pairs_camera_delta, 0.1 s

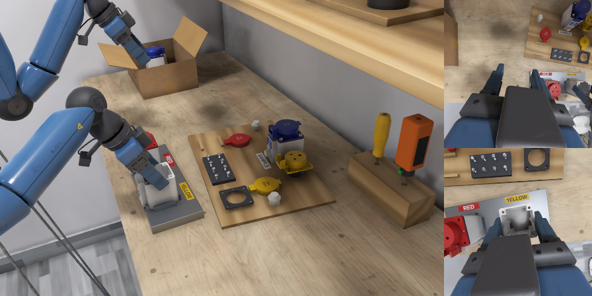R -147 58 899, 50 62 61, 38 48 -79, 68. L -215 -251 1088, 57 61 55, 25 51 -83, 58. Base. Camera 614, -7 -84 -54

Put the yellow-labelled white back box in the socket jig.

R: position x=+0 y=+4 z=+3 grip=-4 | L: position x=+0 y=+0 z=+0 | base forward=+0 left=+0 turn_left=+0.0
